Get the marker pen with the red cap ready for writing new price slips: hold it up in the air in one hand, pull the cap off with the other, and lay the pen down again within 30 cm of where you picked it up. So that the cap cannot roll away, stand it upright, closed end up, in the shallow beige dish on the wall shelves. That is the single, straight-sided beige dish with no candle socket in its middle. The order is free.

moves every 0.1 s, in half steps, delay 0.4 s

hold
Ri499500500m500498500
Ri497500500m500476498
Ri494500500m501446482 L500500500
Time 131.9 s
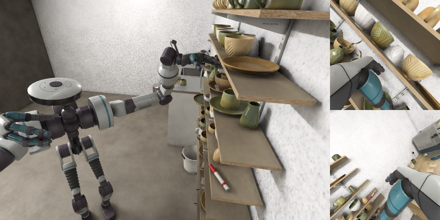C531 R397596380584533544548494412119t521486652i530630654m506630655e285670329 L560568482552518416414506449119t521513652i530370654m506370654e501659572

Ri493500499m502434454
Rm502453449
Rm502480464
hold
Rm500498492
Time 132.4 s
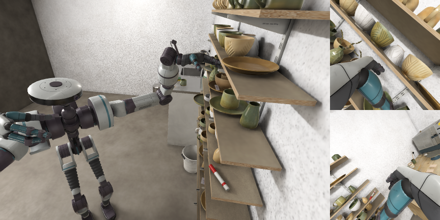C531 R397596380584533544548495412101t521486652i525629653m506587644e285670329 L560568482552518416414506449119t521513652i530370654m506370654e501659572

Rm500500494
Li499500500m500502500
Li497500500m500524498
Li494500500m500554482
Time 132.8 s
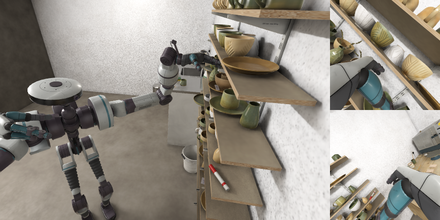C531 R397596380584533544548495412083t521486652i522626654m508554598e285670329 L560568482552518416414506449119t521513652i530370654m506370654e501659572

Li493500499m502566454
Lm503547449
Lm502519464
Lm501505486
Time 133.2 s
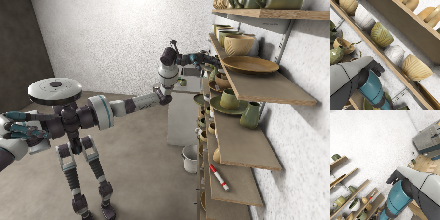C531 R397596380584533544548494412083t521486652i522625654m508554593e285670329 L560568482552518416414506449115t521514652i528371653m506386653e501659572

Lm500502492
Ri499499500 Li499501500m500500494
R501500502504504500500t500503501i499496500 L488504496t500497501i499504501
R504500502512508500500t500507501i500493500 L466508488t500493501i500506500
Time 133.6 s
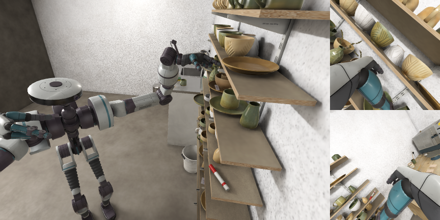C531 R397596380584533544548495412083t521486652i522625654m508554593e285670329 L560568482552518416414506449084t521514652i522374654m508445600e501659572

R510502505519514500500t500510501i500494499 L447516477499502498500t500490501i500507499
R514502507526518500500t500511501i500493499 L433526467498504497500t500490500i500508499
R515500509532522501500t500510500i500493499 L436542456496506493500t500490500i500508499
R517500508533524500500t500510500i500491500 L447554451494508490500t500490500i500509500
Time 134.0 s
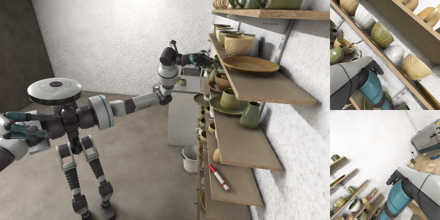C531 R397596380585532543546496411079t521488652i521619656m508554593e285670329 L558568481552518416414506449079t521512652i521380655m508445593e501659572

R518500510533526500500t500511500i500490496 L463564446492512488500t500489500i500510500
R520502509533524500500t500509498i501490490 L474570445491514487500t500489500i500511500
R518500510532524501500t500510492i502490485 L479572445489514483500t500489500i500511500
R517502508533524503500t502510486i503491485 L478574443489514483500t500489500i501511500
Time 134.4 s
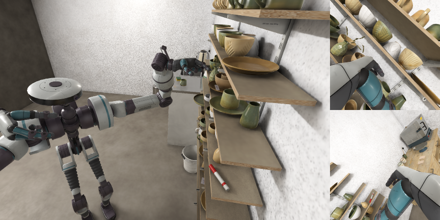C531 R400596381591523536532517407058t522503653i521609655m508554593e290662328 L544576473550513414413508451058t522497653i521392654m508445593e502666570

R516500511533524500500t502510482i502491491e532438498 L478572443489516483500t500490500i500506500e483610473
R518500510533524500500t502507487i501497496e515430505 L479572445489516483500t500490500i500505500
R516498511533524500500t500506494i500497499e503424508 L477572446489514483500t500502500i500501500
R516498511533524503500i501496500e496416512 L476572444489514483500t500492499i501512499m500500498
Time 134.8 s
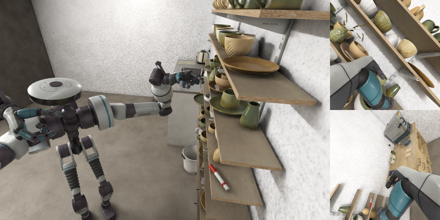C531 R404596382596516524517538409036t522518646i524593639m508554593e299653326 L539590461543502410411515458038t522483653i522405655m508445593e502687564

R516498511532524501500e489414516 L478572443489514483500t499500500i500501500m500500501
R517500508533524500500t500502500i500498500e499424517 L479576445489516483500t500496500i500501500m500500501
R518498510533524500500t501503500e506428517 L477572446489516483500t501492499i501507499m500501500
R518498510534524502500t501502499i500498499e518434517 L478572443489514483500t502479496i503521495m500500496
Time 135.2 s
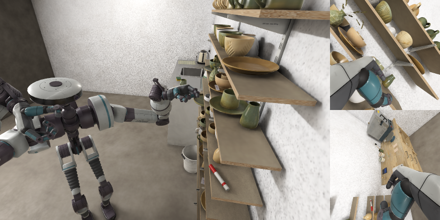C531 R408596383599511513504557418026t524525634i525589635m508554593e301643327 L535602451535492407409522464030t522478653i522409655m508445592e498703560

R518498510534524502500t501506498i501494498m500500497e516438518 L479572442489514483500t500500501i500498500m500500501
R518498510533522500500t500502500i500501500m500500501e515442519 L480572444489514483500t499507501m500500502
R518498510533522500500i500502501m500500501e524450518 L483564451490514485500
R518498510533524500500e535460513 L485550462492510488500i499495501
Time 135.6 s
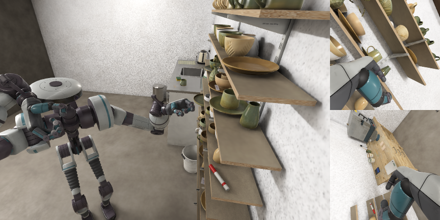C531 R411596385599510498491574434021t524528634i525586635m508554593e300627330 L529616440524482405409530471017t522470653i523418654m508446592e489723554

R518500510533524500500 L491532475496508493500
R520496509533524500500 L495514489498504497500
R521498510533522500500
R523498509533522500500
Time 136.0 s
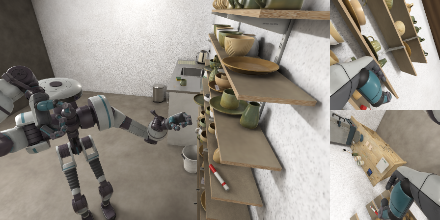C531 R415595386598512484482588456018t525531633i526585635m508554593e304615334 L525629429514473405411539476022t521472653i523413654m508446593e478742546

R526500507533524500500
R532504506532524498500
R541510505531524497500
R547514503533524496500
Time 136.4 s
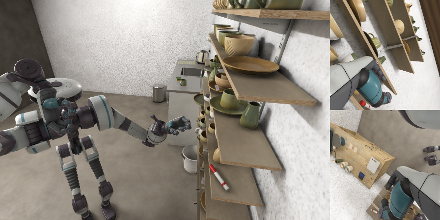C531 R419595388594518470476596484019t524531633i526585635m508554593e314609336 L524632427511471405411540477023t521472653i522411655m508446593e474746543

R555518500533524493500
R561522499532524491500
R570528498530524490500
R574530497530524490500
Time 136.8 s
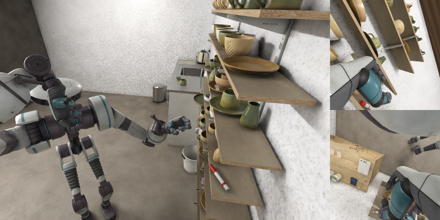C531 R426597388589524460477597507019t524531633i526585635m508554593e321607337 L524632427511471405411540477023t521472653i522411655m508446593e474746543

R583534496528526489500
R589538495527526487500
R597542492526526485500e556524502
R601546490528526484500e557528504
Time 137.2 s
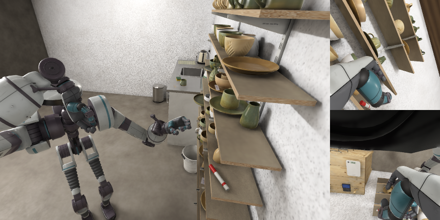C531 R438602387582529451486594532019t524531633i526585635m508554593e331608338 L524631427511471405411540477023t521472653i522411655m508446593e474746543

R603546491527526483500
R605548490527526483500
R605548490525524484500
R605548490525524484500
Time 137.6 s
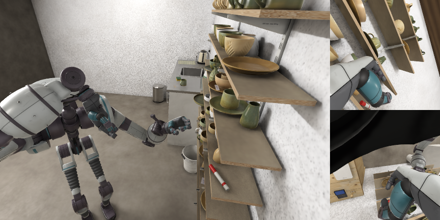C531 R459611385573534441504584554019t524531633i526585635m508554593e347613339 L524631427511471405411540477023t521472653i522411655m508446593e474746543

R605548490525526484500
R605546490527526483500
R607548488527526483500
R607546488524526482500
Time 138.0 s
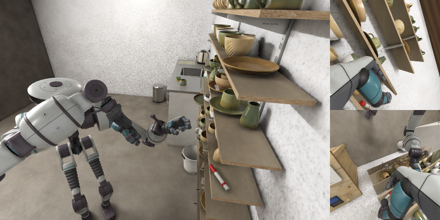C531 R478620383566538436521573565019t524531633i526585635m508554593e357619340 L524632427511471405411540477023t521472653i522411655m508446593e474746543

R607548488525526484500
R605546490525526484500e559536529
R607548488526526481500
R606544487526526481500
